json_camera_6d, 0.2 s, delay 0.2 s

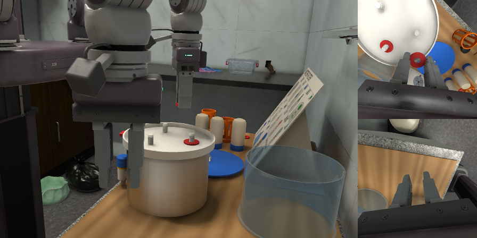R -72 69 383, -4 96 26, -100 -3 -5, 26. L 11 -43 723, -4 96 28, -13 -28 95, 31. Base. Camera 375, 4 -96 -27
{"right": {"position": [-0.072, 0.069, 0.383], "rotation": [0.039, 0.263, -0.964, -0.998, -0.027, -0.048], "gripper": 0.026}, "left": {"position": [0.011, -0.043, 0.723], "rotation": [-0.991, 0.000, -0.131, -0.125, -0.278, 0.952], "gripper": 0.031}, "base": [0.000, 0.000, 0.000]}

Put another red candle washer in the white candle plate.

{"right": {"position": [-0.072, 0.068, 0.383], "rotation": [0.039, 0.264, -0.964, -0.999, -0.027, -0.048], "gripper": 0.026}, "left": {"position": [-0.043, -0.033, 0.644], "rotation": [-0.991, -0.007, -0.133, -0.126, -0.274, 0.954], "gripper": 0.023}, "base": [0.000, 0.000, 0.000]}
